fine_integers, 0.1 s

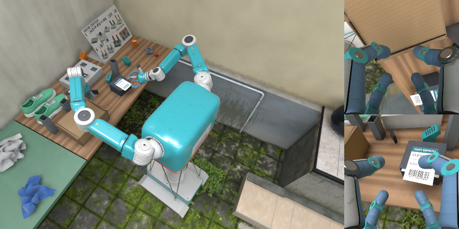R 503 -141 192, 80 35 -49, -16 -67 -73, 60, tips 0 -37 123, 37 0 123, 0 36 123, -36 0 123. L 602 159 227, 3 -1 -100, 90 44 2, 44, tips 0 29 123, 28 0 123, 0 -28 123, -28 0 123. Base. Camera -269 562 1314, 29 -47 -83, -81 -58 5
50272,-14078,19185,-21679,6459,-10105,5972,0,-3689,12293,3661,0,12297,0,3623,12300,-3628,0,12297,60194,15907,22708,16510,26402,76,4371,0,2873,12290,2824,0,12283,0,-2838,12299,-2837,0,12327,0,0,0

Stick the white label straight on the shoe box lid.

50672,-14100,17919,-21769,6568,-9878,3956,0,-2489,12293,2461,0,12297,0,2523,12300,-2528,0,12297,60182,15906,22713,16511,26401,75,4408,0,2893,12295,2868,0,12276,0,-2900,12337,-2870,0,12336,-24,0,0
